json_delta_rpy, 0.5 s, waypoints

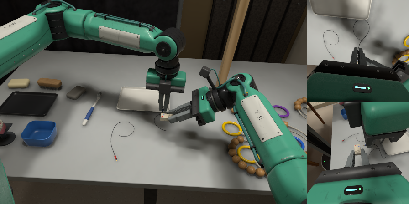R 577 105 110, -59 58 -57, 70 71 0, 19. L 582 158 108, -3 -2 -100, 72 -70 -1, 4. Camera 205 -252 572, 49 60 -63, 80 -61 4

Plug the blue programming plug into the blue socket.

{"right": {"position": {"x": -0.1, "y": 0.1, "z": 0.1}, "grip": 0.00}, "left": {"position": {"x": -2.2, "y": -9.0, "z": 2.2}, "rotation": {"roll": -0.4, "pitch": -0.3, "yaw": 0.4}, "grip": 0.00}}
